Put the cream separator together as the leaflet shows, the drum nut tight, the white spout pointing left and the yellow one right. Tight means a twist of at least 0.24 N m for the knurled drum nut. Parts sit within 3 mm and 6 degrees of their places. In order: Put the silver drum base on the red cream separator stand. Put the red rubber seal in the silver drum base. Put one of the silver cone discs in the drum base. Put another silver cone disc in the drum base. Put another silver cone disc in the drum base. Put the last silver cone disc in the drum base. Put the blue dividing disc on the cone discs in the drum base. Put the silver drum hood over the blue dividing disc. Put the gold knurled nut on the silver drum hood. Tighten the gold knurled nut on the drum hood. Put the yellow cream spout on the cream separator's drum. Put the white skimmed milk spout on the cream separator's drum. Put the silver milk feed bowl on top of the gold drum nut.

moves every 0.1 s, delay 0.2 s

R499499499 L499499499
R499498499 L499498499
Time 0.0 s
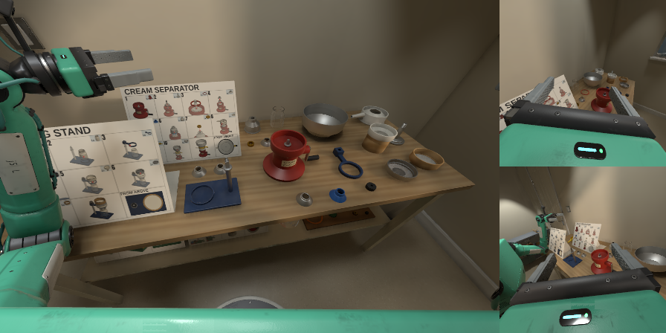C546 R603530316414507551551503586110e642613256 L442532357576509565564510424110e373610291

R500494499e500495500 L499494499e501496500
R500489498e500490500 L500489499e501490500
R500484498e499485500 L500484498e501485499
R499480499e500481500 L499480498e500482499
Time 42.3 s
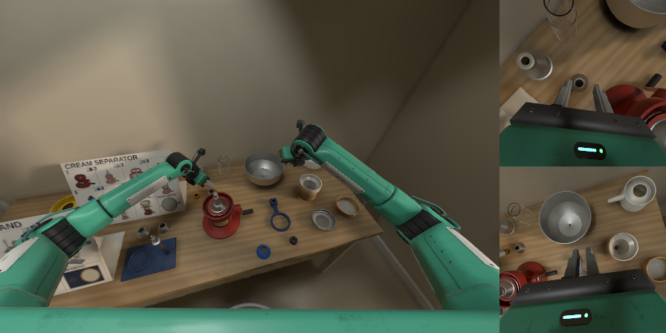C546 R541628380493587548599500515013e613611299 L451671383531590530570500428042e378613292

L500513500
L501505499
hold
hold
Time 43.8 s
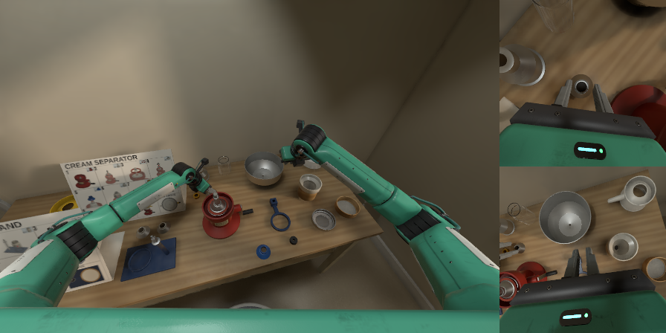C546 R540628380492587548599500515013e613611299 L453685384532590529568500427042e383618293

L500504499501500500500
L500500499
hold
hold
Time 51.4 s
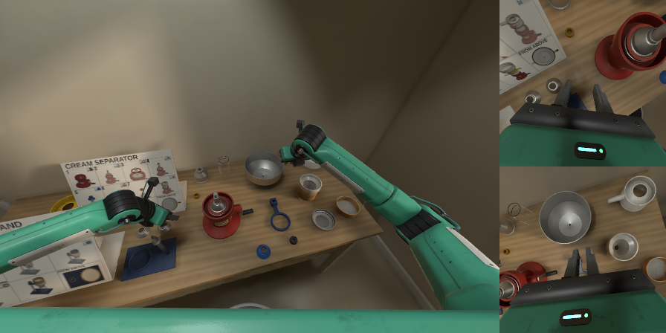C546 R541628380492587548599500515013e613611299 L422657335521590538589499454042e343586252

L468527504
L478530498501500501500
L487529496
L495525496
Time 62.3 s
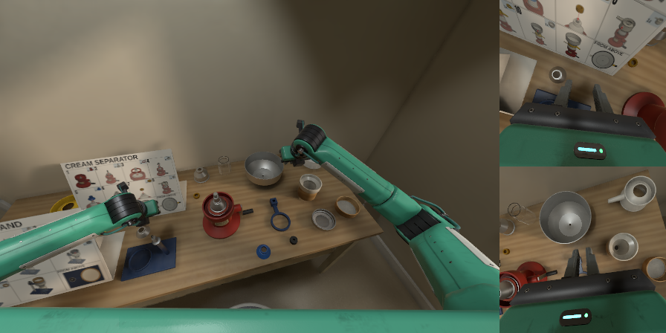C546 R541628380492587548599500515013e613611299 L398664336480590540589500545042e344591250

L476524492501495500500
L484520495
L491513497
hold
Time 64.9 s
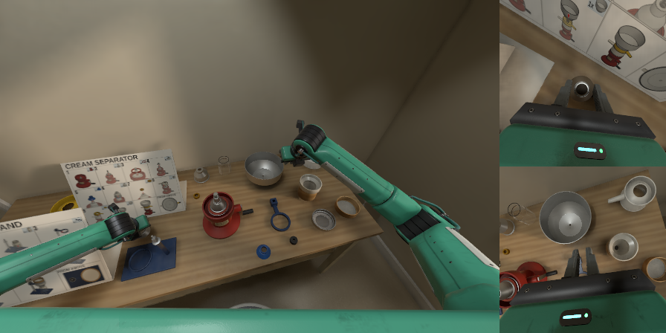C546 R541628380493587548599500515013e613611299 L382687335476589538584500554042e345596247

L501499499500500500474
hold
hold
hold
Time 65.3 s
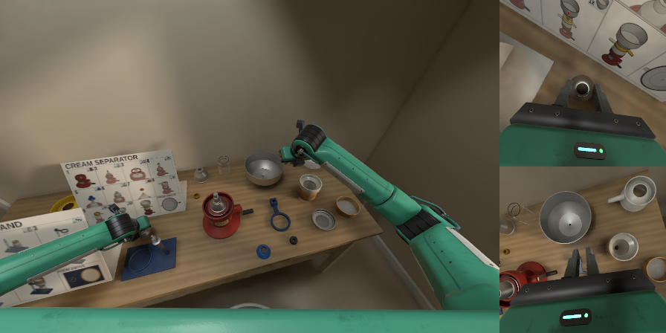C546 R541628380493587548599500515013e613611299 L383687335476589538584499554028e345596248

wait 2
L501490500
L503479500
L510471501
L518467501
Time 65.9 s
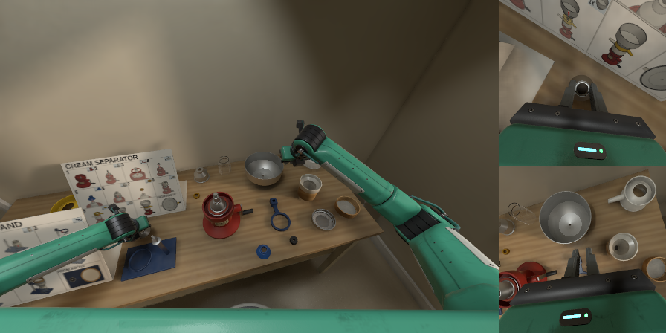C546 R541628380493587548599500515013e613611299 L383684335476589538584499554028e345594247

L528465503500502501500
L535465505500504501500
L539466506500507500500
L541467505500511500500
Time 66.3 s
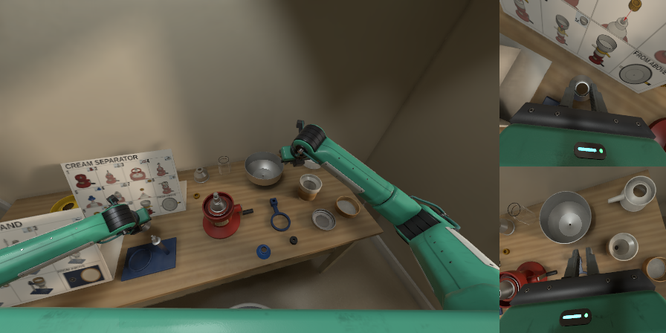C546 R541628380493587548599500515013e613611299 L392671336476589539585500553028e345594250

L542467505500514500500
L542467505500515500500e509507522
L542467506500514500500
L543467506500514500500
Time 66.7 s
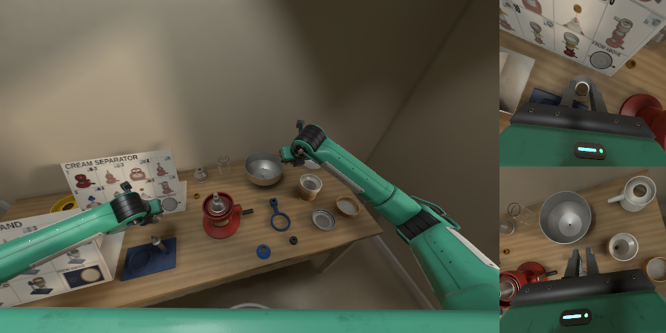C546 R541628380493587548599500515013e613611299 L409657339483589542593500537028e348597257

L543468505500514500500
L543468505500514500500
L543469505500514500500
L543470505500514500500
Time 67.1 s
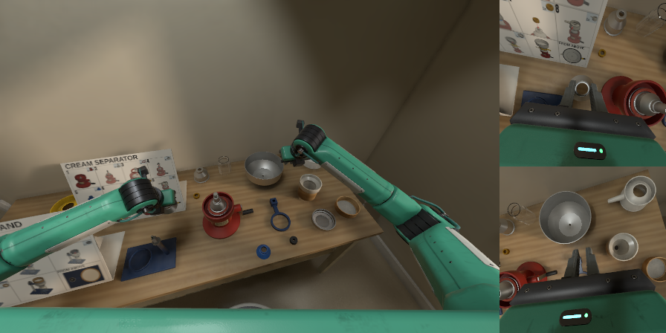C546 R541628380493587548599500515013e613611299 L427643341492589544599500517028e355602269

L545471506500514500500
L546474506500514500500
L546481506500513500500
L544489505501512500500e528505531
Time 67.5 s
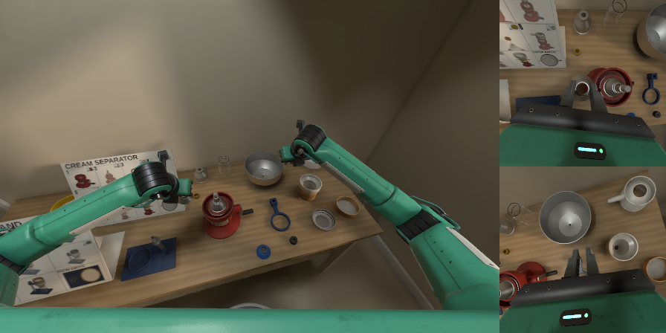C546 R541628380493587548599500515013e613611299 L446630344502589545600500496028e366606284

L538499505501509499500
L531507504500506499500
L521513502
L512513501
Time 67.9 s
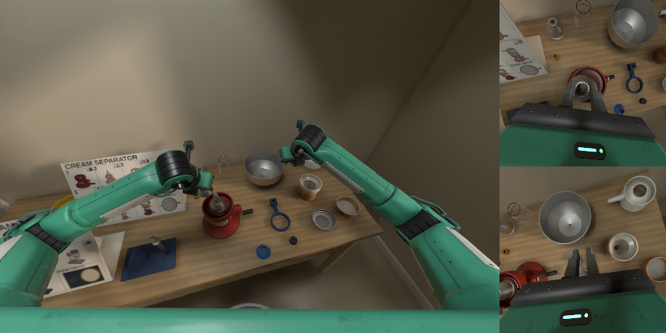C546 R540628380493587548599500515013e613611299 L464628346509589544598500481028e377609295

L505508500
hold
hold
hold
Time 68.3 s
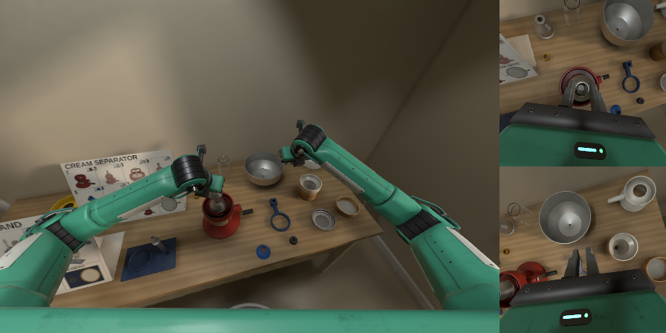C546 R540628380492587548599500515013e613611299 L469632347510589544598500479028e379611295

L500500499
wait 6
L499499498
hold
hold
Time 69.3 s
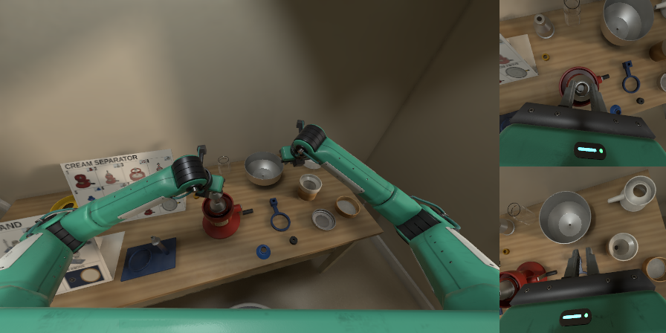C546 R540628380492587548599500515013e613611299 L468632347510589544598500479028e379611295

hold
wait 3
L500505500499500500500
L501511500
L501515499499500500500
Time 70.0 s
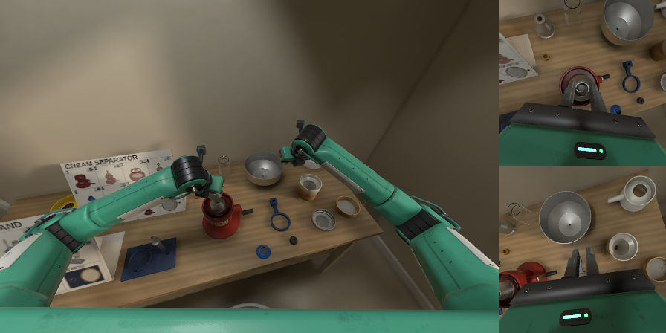C546 R540628380492587548599500515013e613611299 L468633347510589544598499479028e379612295

L500517499
L499519499
L500519499
L500515499
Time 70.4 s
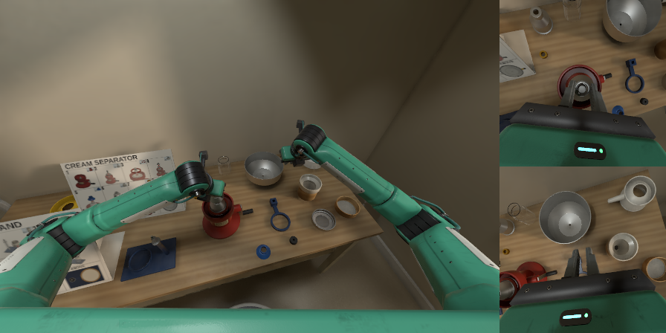C546 R540628380492587548599500515013e613611299 L468641347510590543598499479028e379614292

L500511499
L500508499
L500505499
L500502499
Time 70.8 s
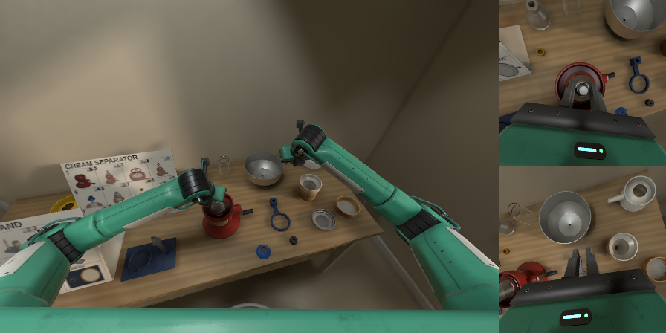C546 R540628380492587548599500515013e613611299 L468647347510590543598499479028e379616290

hold
L500500499
hold
L500500499500500500514
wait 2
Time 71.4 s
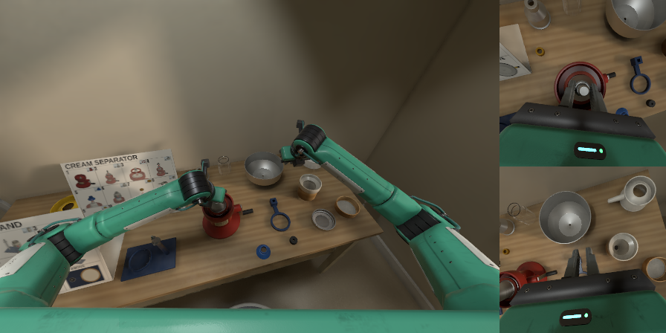C546 R540628380492587548599500515013e613611299 L468647347510590543598499479028e378616290

hold
L500497499
L500489499
L500479498
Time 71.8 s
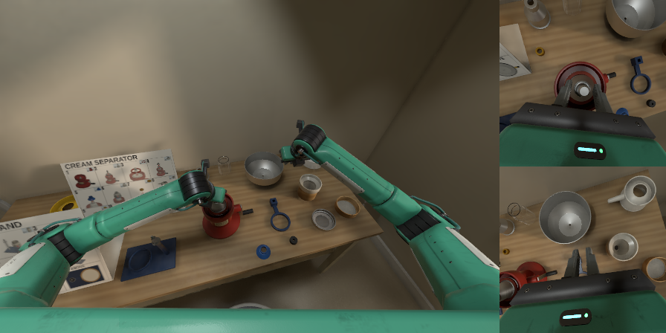C546 R540628380492587548599500515013e613611299 L468647347510590543598499479042e378616290

L501473493
L503472488
L509478482
L516488477
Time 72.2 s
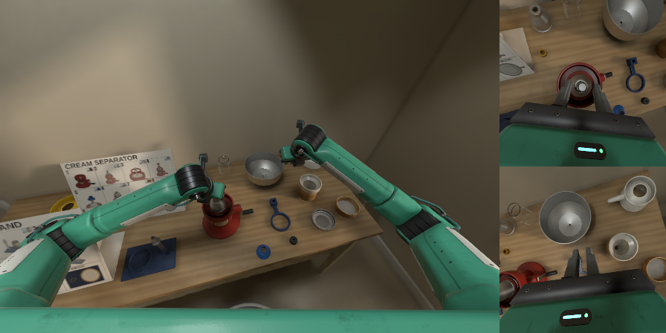C546 R540628380492587548599500515013e613611299 L469637345510590543598499479042e379614293

L524500473e518507510
L530509470500500501503e519500516
L535517470500502500500e520493521
L537524471500504500500e523502515
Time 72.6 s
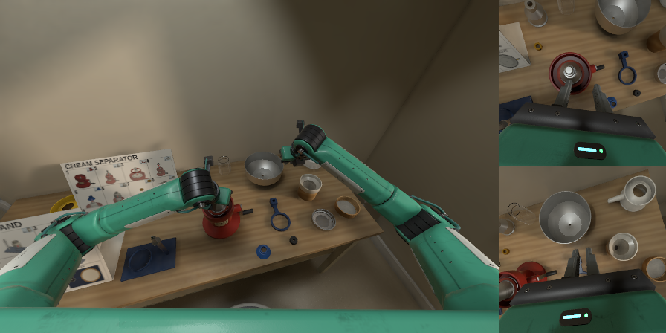C546 R540628380493587548599500515013e613611299 L478636334509590543598500479045e386615298

L537529473499510500500e523513506
L536531474499516500500e520515500
L535534476500519500500
L534536477500519500500
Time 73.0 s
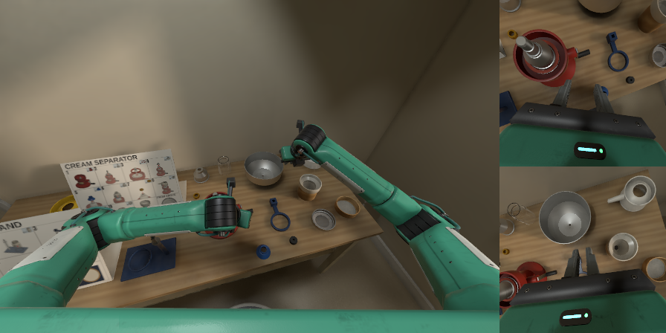C546 R540628380492587548599500515013e613611299 L494648322515590541594500466045e395618302

L531539479500519500500
L528540482500518500500
L522538485500515500500
L515533488500511499500
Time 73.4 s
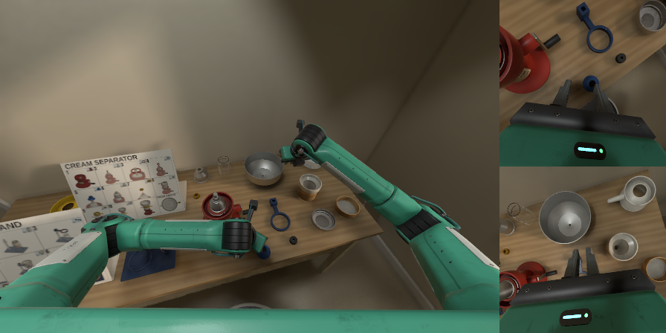C546 R540628380492587548599500515013e613611299 L508665314525590535581500441045e402624300

L509527493500507499500e502505496
L504520496e502503497
L501511498
hold
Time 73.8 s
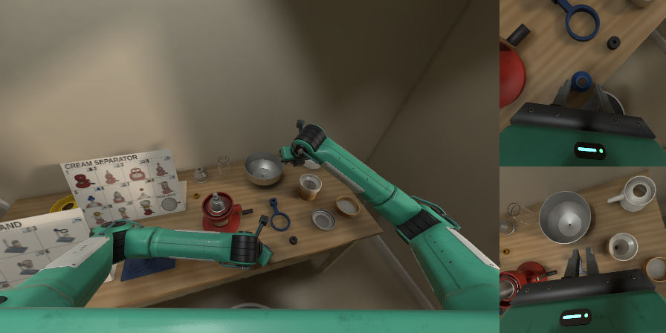C546 R540628380492587548599500515013e613611299 L513677310529590532574500433045e404627298

hold
hold
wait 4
L503505503
L505511507
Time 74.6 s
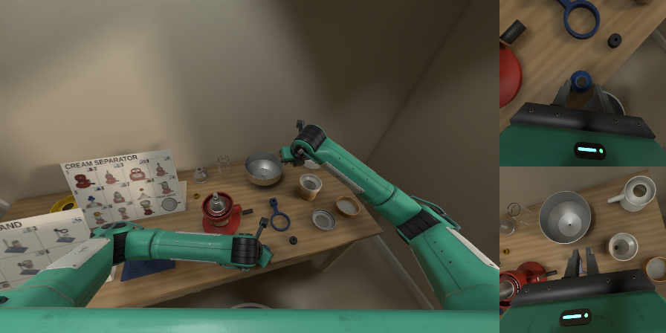C546 R540628380492587548599500515013e613611299 L512678310530590532574500433045e403628297

L504515506
L503515503
L501512500
L500508499
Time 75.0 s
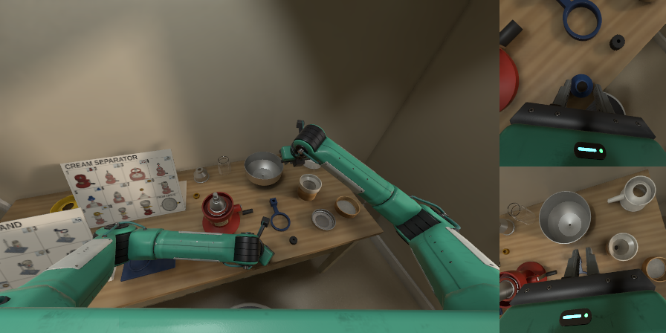C546 R540628380492587548599500515013e613611299 L514683312529590532574500433045e405629296

hold
hold
L499499500500500500471
hold
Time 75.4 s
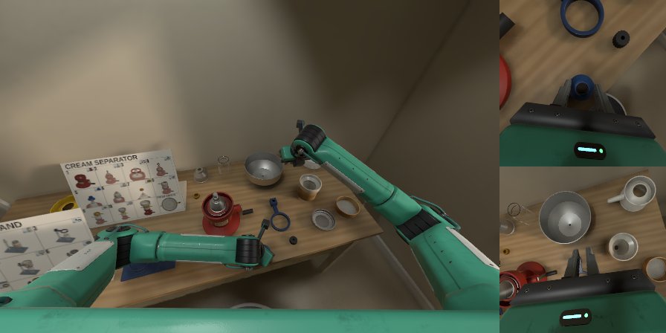C546 R540628380492587548599500515013e613611299 L515686312530590532574500433045e406630296

hold
hold
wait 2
L499490499
L498479501
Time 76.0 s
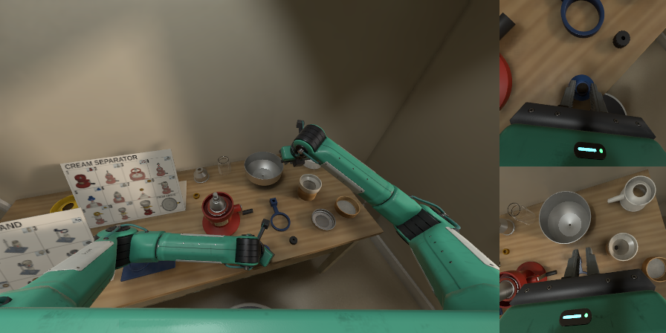C546 R540628380492587548599500515013e613611299 L514686313530590532574500433028e405630296

L495470504500499500500e495488511
L490465507500498500500e492484513
L485459512500495500500
L481456515500493500500
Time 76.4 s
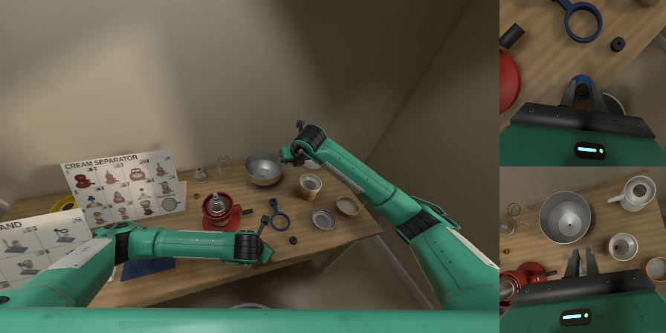C546 R540628380492587548599500515013e613611299 L513677314529590533575500433028e403625300

L479455516500491500500
L477455517501491500500
L475457517500491500500
L473458518500491501500
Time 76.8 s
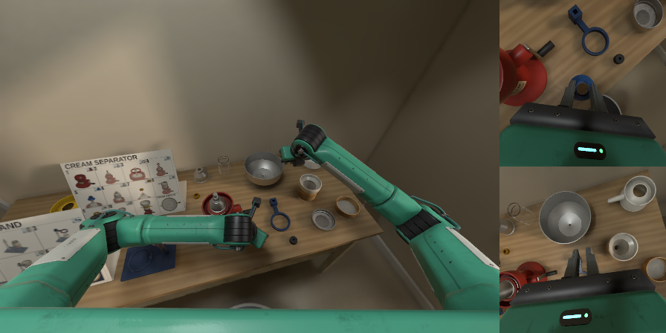C546 R540628380492587548599500515013e613611299 L505658321526590535581499442028e398618303

L472459520500491501500e483476508
L471461520500491500500e481475506
L468464521500491500500
L466467522500491500500
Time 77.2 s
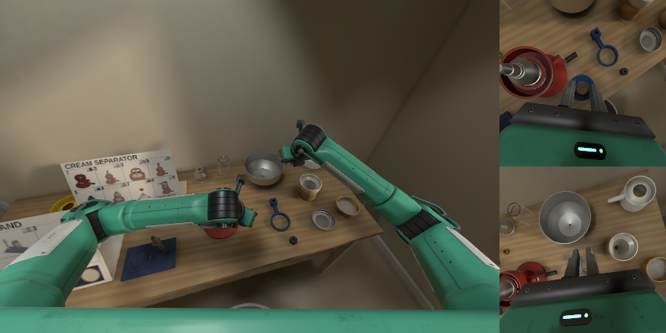C546 R540628380492587548599500515013e613611299 L493641330521590538588500453028e390609306

L465474523500491500500
L465483522500492500500
L469494520501494500500
L474504516501495500500
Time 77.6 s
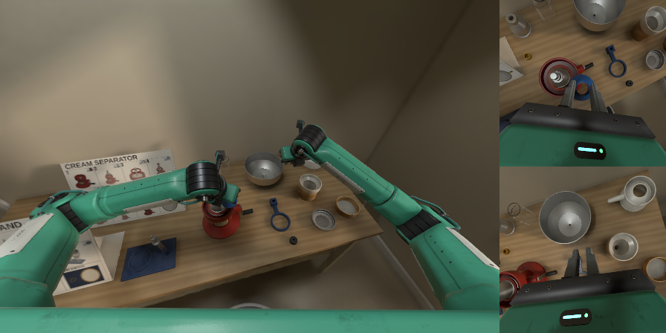C546 R540628380492587548599500515013e613611299 L479628340516590541594499465028e380600304

L482511511
L490513506
L496509502
hold
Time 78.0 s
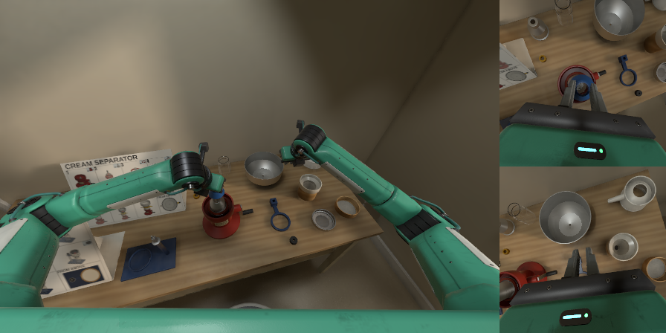C546 R540628380492587548599500515013e613611299 L469631346513590542596500471028e374600299

hold
hold
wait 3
L500504499
L500509500499500501500
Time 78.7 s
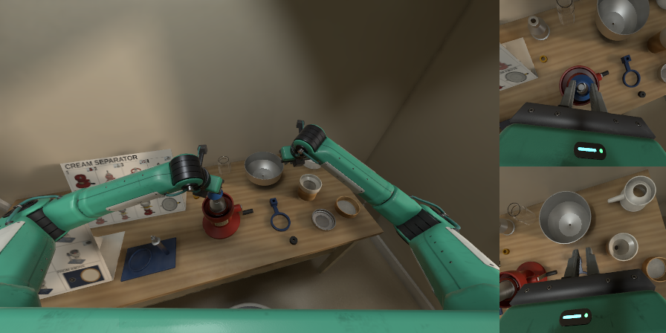C546 R540628380492587548599500515013e613611299 L468632347513590542596500471028e374600298

L500513500
L500515500500500500500
L500516499
L500515498
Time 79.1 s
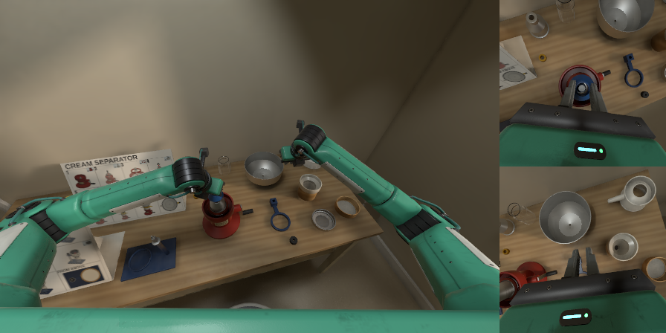C546 R540628380492587548599500515013e613611299 L468638347513590541596500471028e374602297

L500513498
L500510499
L500507499
L500504499
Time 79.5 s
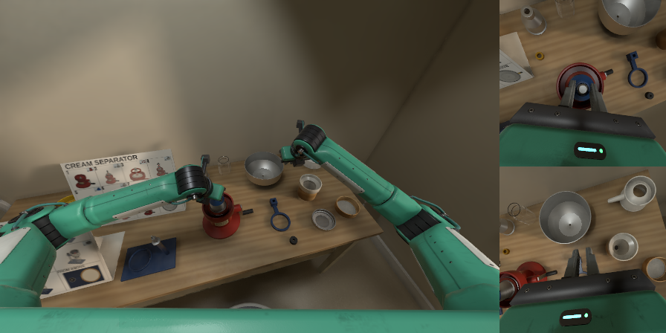C546 R540628380492587548599500515013e613611299 L468644347513590541596500470028e374605295

hold
L500500499
hold
hold
L500499499500500500515
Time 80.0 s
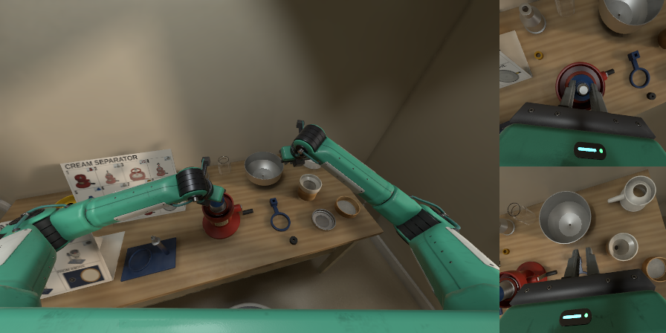C546 R540628380492587548599500515013e613611299 L468645347513590541596500471028e374605295

L500499499500500500514
hold
hold
L500494499
L500484499e500492506
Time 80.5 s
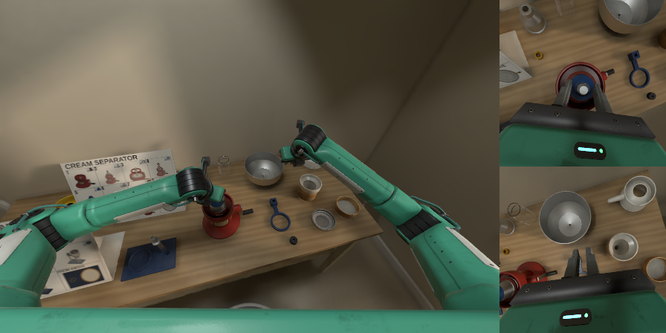C546 R540628380492587548599500515013e613611299 L468645347513590541596500471042e374605295

L498477503500498500500e500489508
L494477509500494500500e501490508
L489481519501491500500
L483487529501489500500
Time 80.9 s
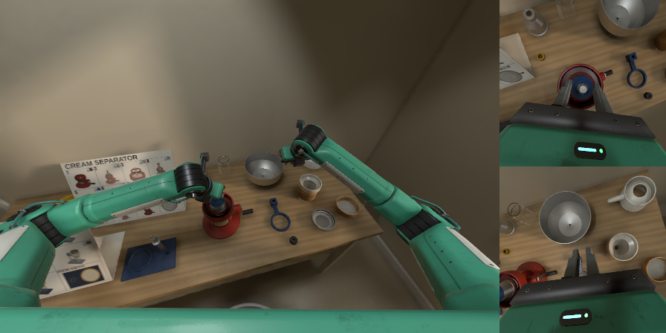C546 R540628380492587548599500515013e613611299 L468638348512590542596500473042e374602297

L478494537501488500500
L476501542501486500500
L475507545502485500514
L476512545502485500500
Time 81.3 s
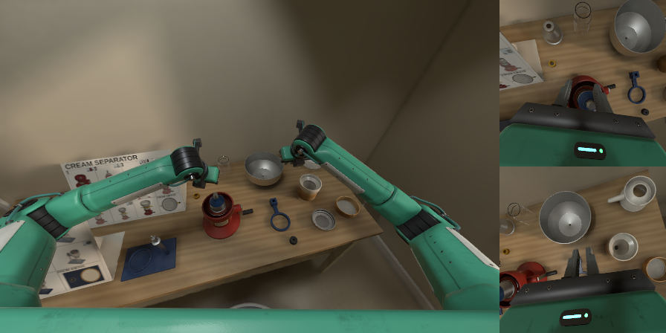C546 R540628380492587548599500515013e613611299 L460635362505590544599500489042e374600299

L477517544502485500500
L477521543502485500500
L478525541502485500500
L479528540502485500500
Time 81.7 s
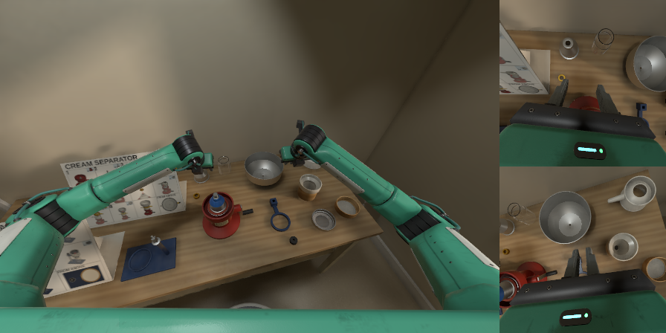C546 R540628380493587548599500515013e613611299 L450641382494589545599500512056e379601302

L480529538502485500500
L480530535501485501500
L481531531501487501500
L485529525502490501500
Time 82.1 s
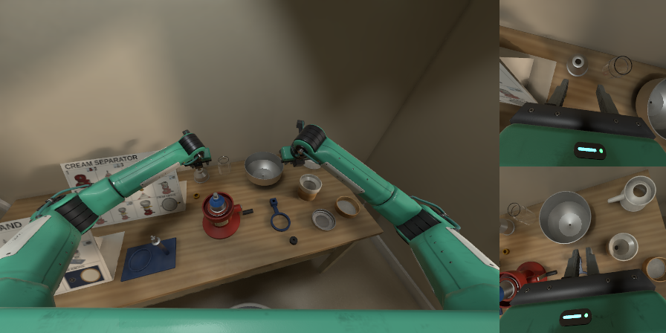C546 R540628380493587548599500515013e613611299 L440653399484588544594500534056e388605306

L489526517502493500500
L494521509
L498514503
hold
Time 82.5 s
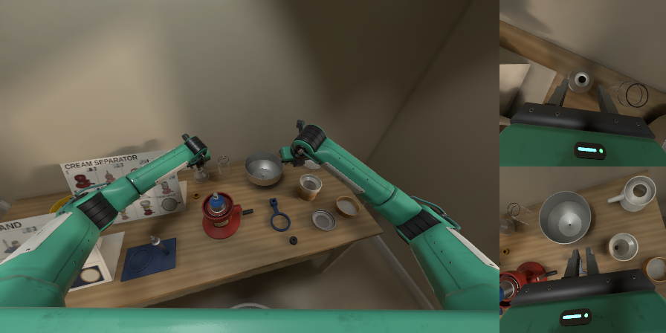C546 R540628380493587548599500515013e613611299 L434666409478588542588500547056e395608309

L500500499
hold
hold
hold
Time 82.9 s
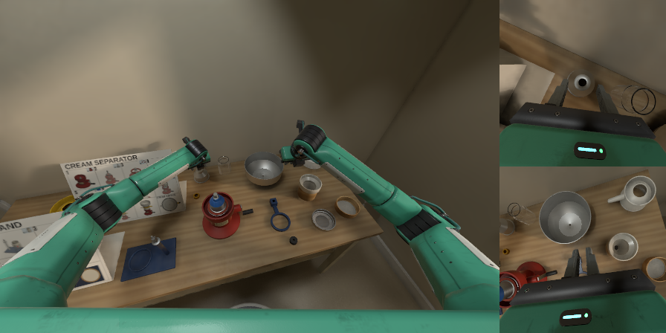C546 R540628380492587548599500515013e613611299 L434669410478587543589500546056e395608309

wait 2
L498506503
L497514507
L498518506
L499517504
L499513501
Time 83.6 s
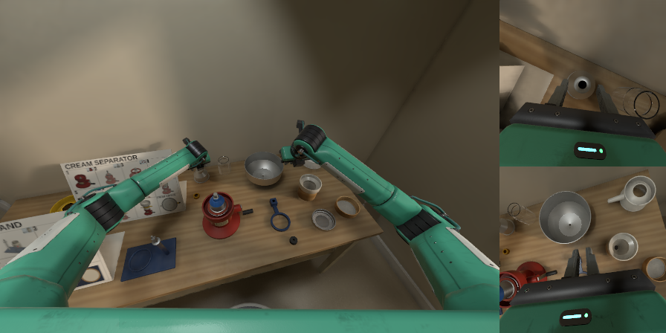C546 R540628380493587548599500515013e613611299 L433673412478588543589500546056e398610309

L500508499
L500504498
hold
L500499499
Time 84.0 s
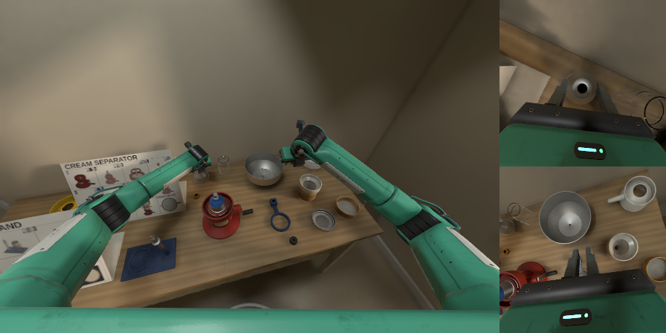C546 R540628380492587548599500515013e613611299 L433678413478588543589500546056e400611309

L500498499500500500470
hold
hold
hold
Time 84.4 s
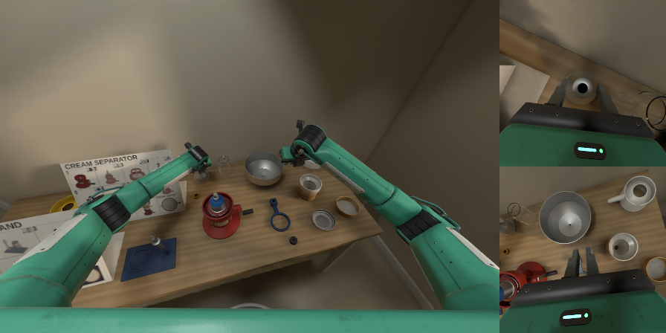C546 R540628380492587548599500515013e613611299 L433678412478588543589500546040e400611309

hold
hold
L501489498
L503479495
L507469489500501500500
